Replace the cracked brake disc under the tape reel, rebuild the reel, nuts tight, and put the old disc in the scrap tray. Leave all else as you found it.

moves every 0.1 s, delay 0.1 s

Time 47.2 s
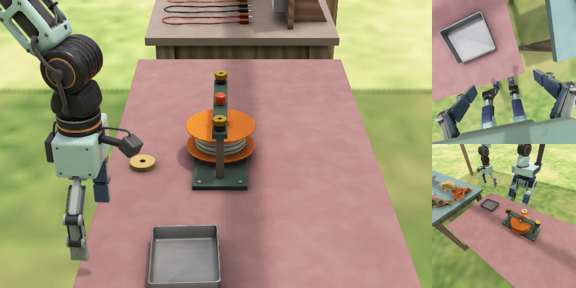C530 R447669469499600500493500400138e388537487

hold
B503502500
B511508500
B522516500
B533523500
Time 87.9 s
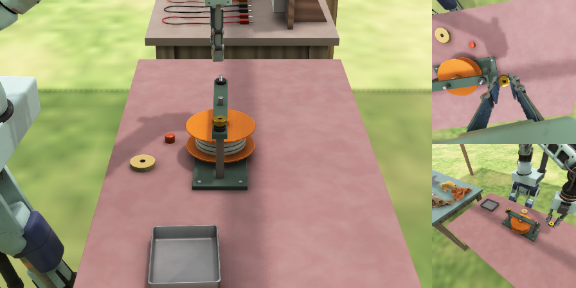C530 R496661632500600500492500600025e455564558

R498511519500518500500
R498513518500518500500
R498515516501518500500
R498517515501519500500
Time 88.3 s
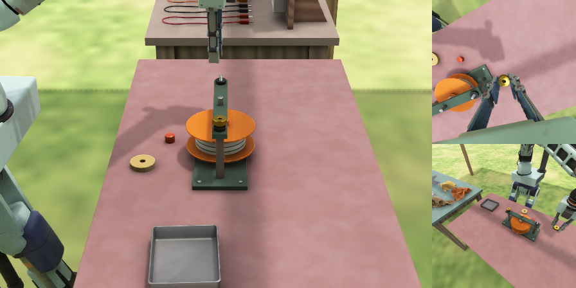C530 R495666640501600499520500598025e454569566

R499519512500518500500
R499519511500518500500
R499520510500518500500
R499521508500518500500
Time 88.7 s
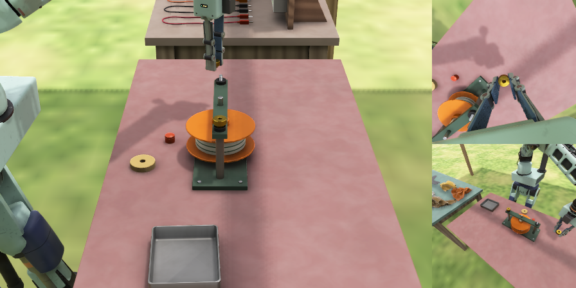C530 R494675646501600500547500588025e454574573

R499522507501518500500
R499522505501518499500
R500522504500518499500
R500522503500518500500
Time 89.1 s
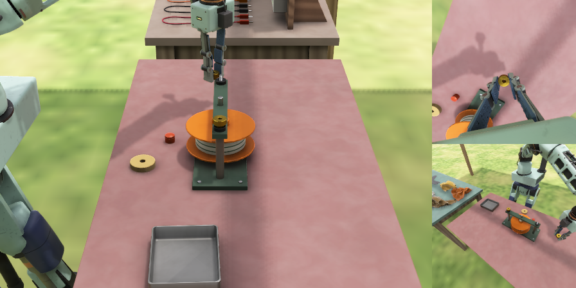C530 R493684649501600500569499572025e454579578

R500523503500515500500
R500522502500511500500
R500522501500506500500
R500521500
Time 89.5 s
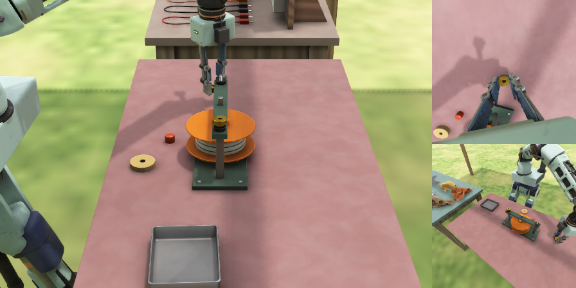C530 R493694650501600499584500555025e453585582

R500517499
R500512500
R500506500
hold
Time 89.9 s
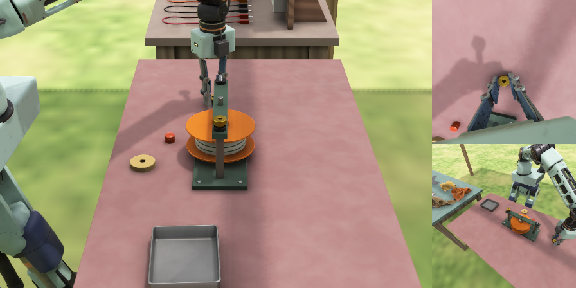C530 R493701650501600499584500554025e454590583

hold
R500502500500500500519
R500500500500500500524
hold
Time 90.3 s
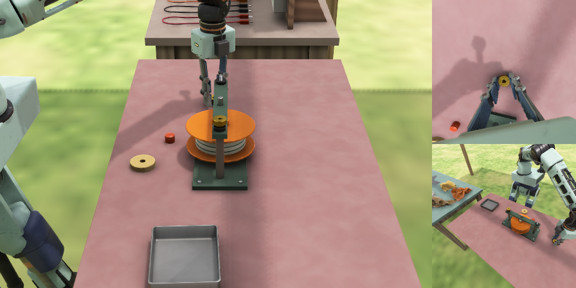C530 R493701650500600499584500554030e454590583

hold
R500500500
R500499500500501500500
R500493500500504500500
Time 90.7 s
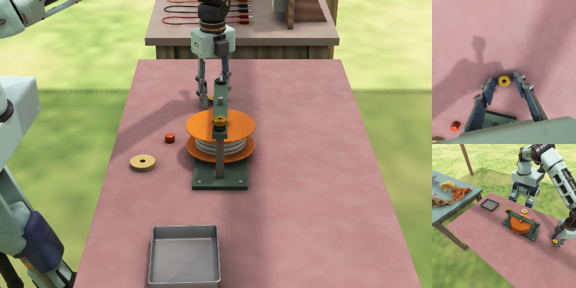C530 R493701650500600499584500553049e454590583

R500486500500508500500
R500480500500513500500e499489495
R500477499500517500496e498487497
R501474499500519500500
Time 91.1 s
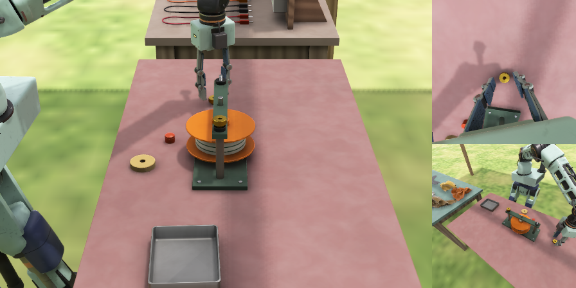C530 R493695650500600499592500540049e454586582

R499474499500518500500
R500474497500518500500
R500475496500518501500
R500475495500519501500
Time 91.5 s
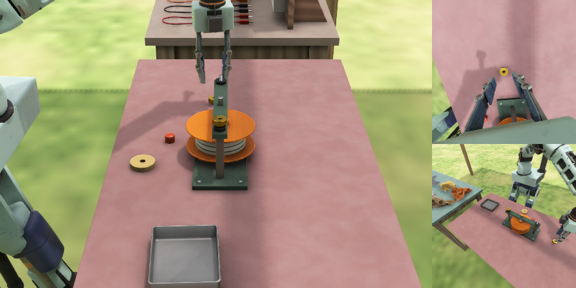C530 R493683649501600499599499513045e451579581

R501475494500519500500
R501475492500518500500
R501476491500518501500
R501478489499518501500
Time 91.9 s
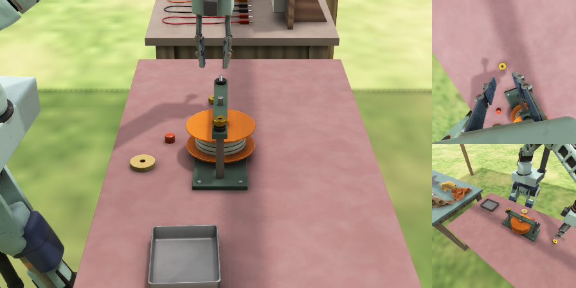C530 R494672646500600500599500485045e449571578

R502479487499518500500
R501480485500518500500
R502481482500518500500
R502484480500518501500
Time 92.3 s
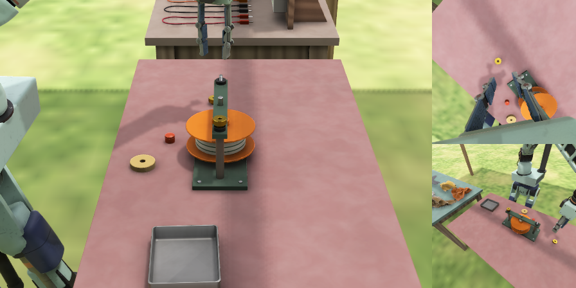C530 R495663640500600499591500458045e446564574

R502487478500519501500
R502491476500518500500
R503493476499518500500
R503496475499518500500
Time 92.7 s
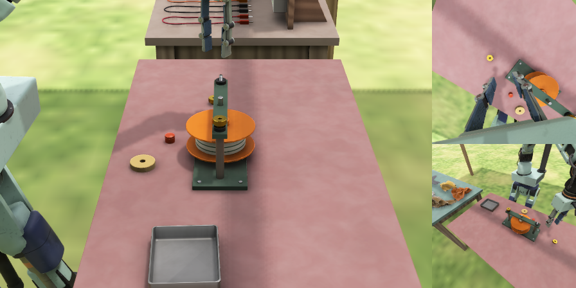C530 R496658630500600500576500435045e443556568

R503498475500518501500
R503500475500518501500
R503503475500518500500
R502509478500515500500
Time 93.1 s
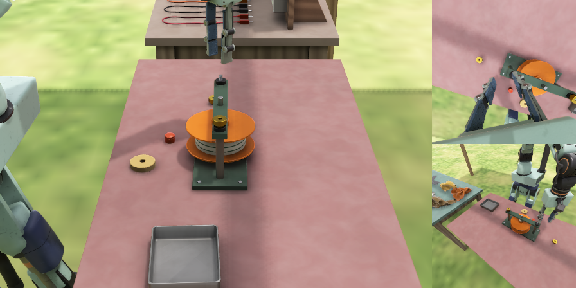C530 R497657619499600500555500416045e441551563

R502514482500511500500
R502520490
R501522497499501500500
R500519500
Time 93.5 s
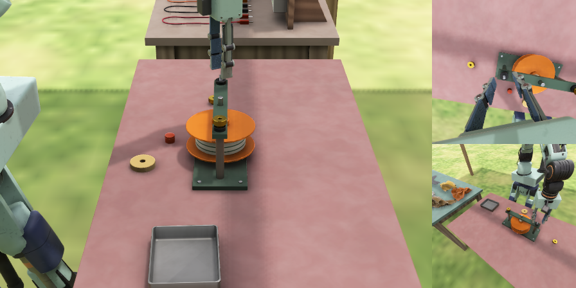C530 R498664613499600500543500410045e442550561

R499512501500500500500
R500506500
hold
hold
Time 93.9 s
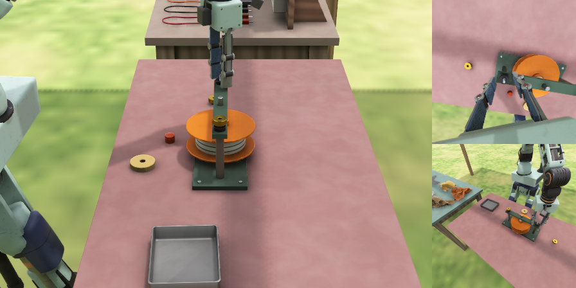C530 R498669613499600500543500410045e443553563

R500500500500500500460
R500500500500500500460
R500500500500500500460
R500499500500500500467
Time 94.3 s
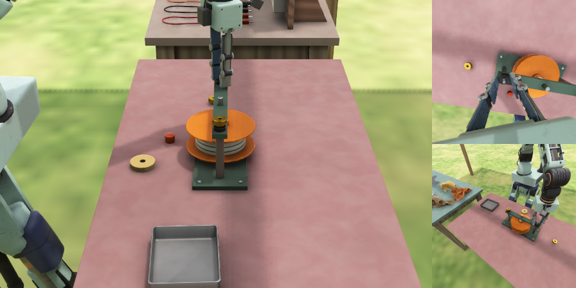C530 R498669613499600500543500410027e443553563

hold
R500500500
hold
hold
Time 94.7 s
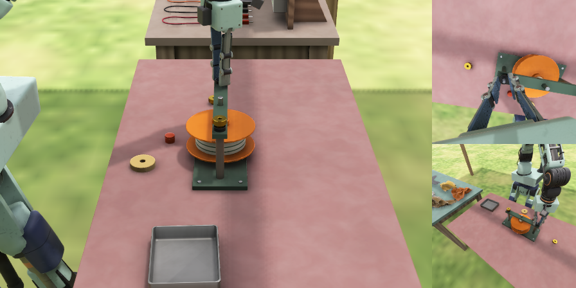C530 R498669613499600500543500410023e443553562

R500494500500504500500
R500486500500509500500
R499480501500514500500
R500479502500517500500
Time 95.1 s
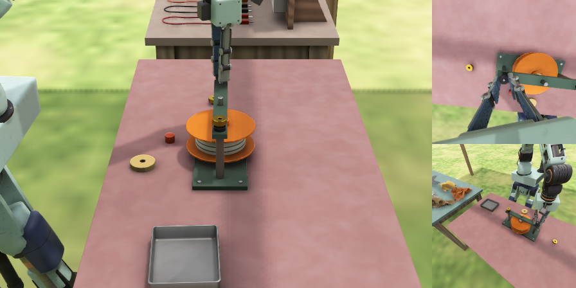C530 R498665613499600500534500406023e442551562

R502484506500518500500
R505490512500519500500
R507497518500519501500
R507502521500518501500
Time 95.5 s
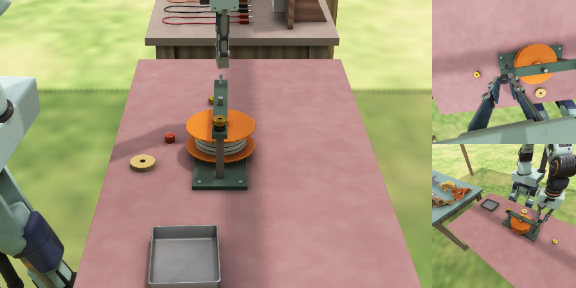C530 R499659617499600500507500400023e439550564

R508504521500518500500
R507505521500518499500
R507508520500518499500
R507510519500518500500
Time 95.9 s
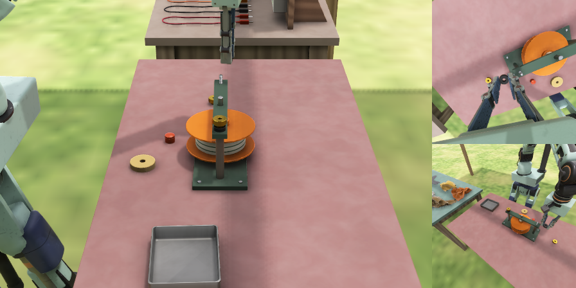C530 R502661626499600499480499402023e441556572

R507512518501518500500
R507514518501518500500
R506516516500518500500
R505518514500518500500
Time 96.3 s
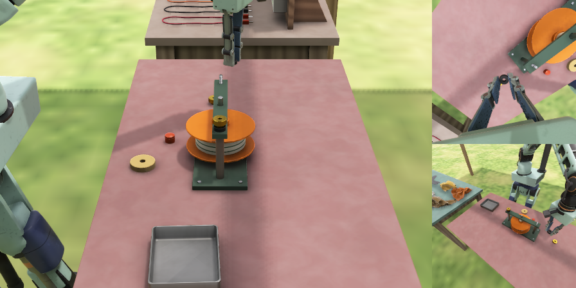C530 R505666634498600500453499411023e444565579

R505519512501518499500
R504519510501518499500
R503520509500518500500
R503522508500519500500
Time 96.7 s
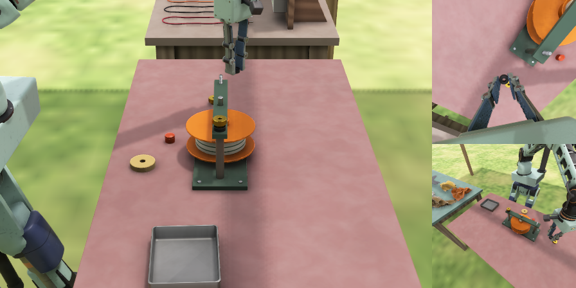C530 R507675639499600500431500428023e445573584

R502523506500519500500
R502522505500518500500
R502522504501518500500
R502522503501517499500
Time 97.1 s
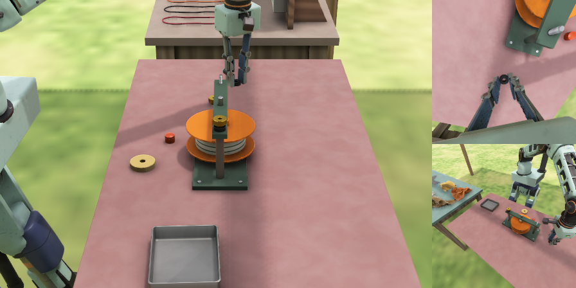C530 R508685641499600500413499450023e446581588

R500522502500514499500
R500523502500511500500
R501523501500506500500
R501522500
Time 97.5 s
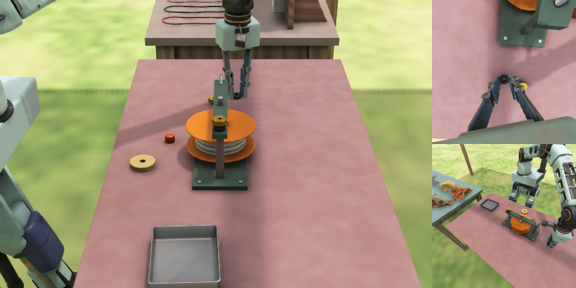C530 R508694642499600501405500468023e447587590

R500517500
R499512500
R500506500
hold
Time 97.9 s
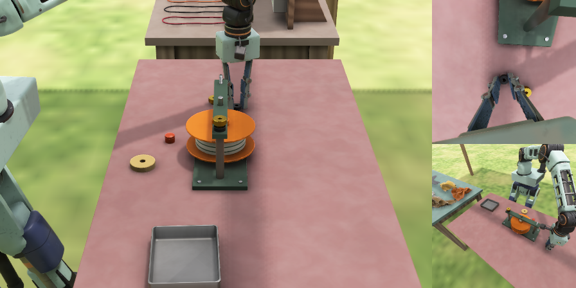C530 R508701642500600501405500468023e448592591

hold
R500501500500500500518
R500500500500500500523
hold
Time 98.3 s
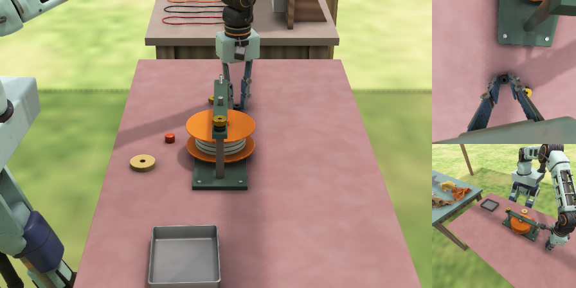C530 R508701642500600501405500469030e448592591

hold
hold
R500498500500501500500
R500492500500504500500
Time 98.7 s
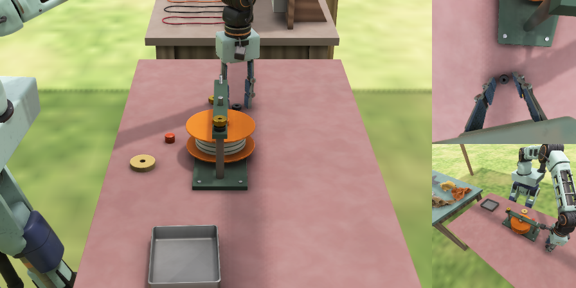C530 R508701642500600501405500469046e448592591

R500484500500509500504
R500471499500514500500
R500460498500516500500
R499454496500518501500
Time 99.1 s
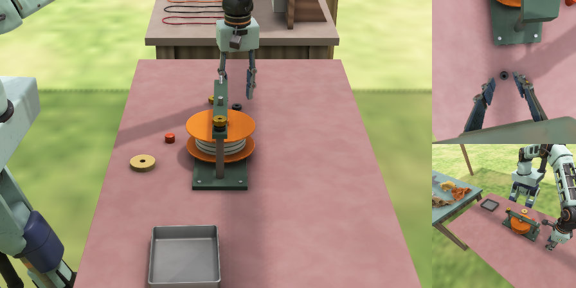C530 R508692642500600501401500484050e446587591

R499452494500519501500
R499455491500518500500
R498454488500518500500
R496458481499518501500
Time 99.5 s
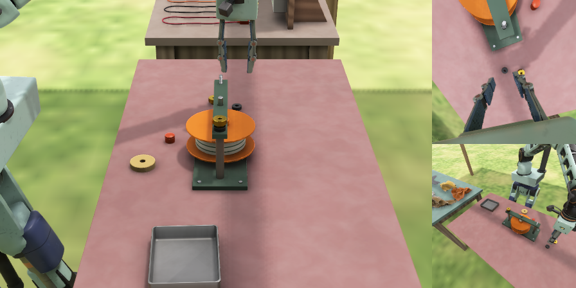C530 R508671639501600501401500512050e442574588

R496462475500518501500
R495471467500518501500
R495479460499518500500
R494490456499518500500
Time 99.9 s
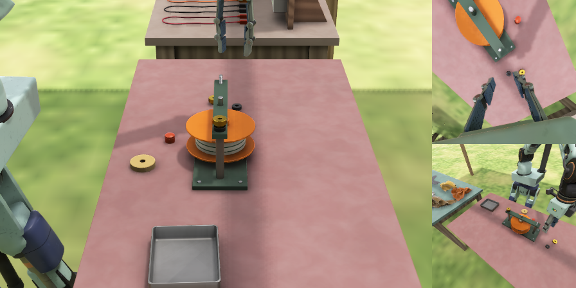C530 R506656626500600501408500539050e436560582

R494496454500519501500
R494500453500519501500
R494501452499518500500
R493500453499518500500
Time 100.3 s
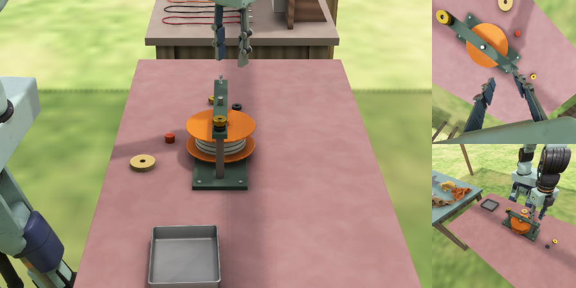C530 R504655606501600501422500563050e431549574

R493500454500518501500
R493500453500518501500
R494500454499518501500e494488482
R493500454499518500500
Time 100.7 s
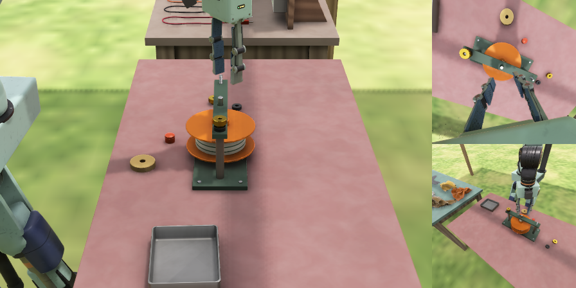C530 R501655586501600501443499582050e427542566

R494500453499518500500
R494500455499518501500
R494501458500518501500
R495505467500515500500
